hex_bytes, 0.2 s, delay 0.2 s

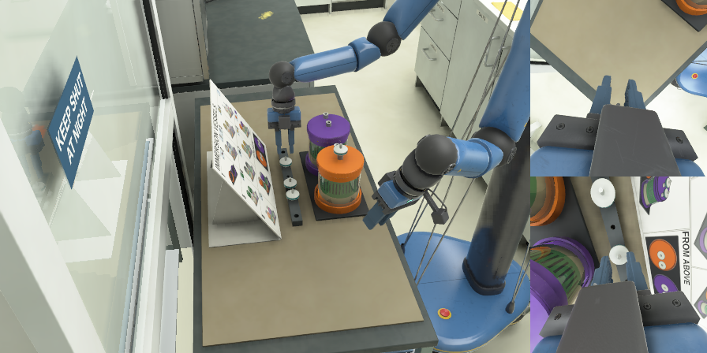R 13 936 1243, 1 97 -24, -100 0 -3, 25. L 199 807 804, -40 90 16, 79 24 56, 25. Base. Camera 1026, -3 64 77, 100 5 0

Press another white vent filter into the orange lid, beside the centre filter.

7E87FE870800800800BAE800800800800800800BCD800800800
